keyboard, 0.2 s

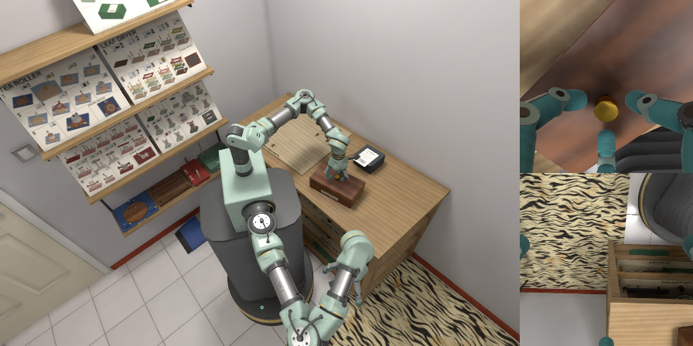R 160 1047 375, 0 100 0, -17 0 99, 142, tips 0 -82 147, 71 41 147, -71 41 147. L 219 1191 935, 2 100 1, 59 0 -80, 42, tips 0 28 146, 25 -14 147, -25 -15 147. Base. Camera 1306, -11 76 64, 99 14 0

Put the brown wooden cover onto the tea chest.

L> r32
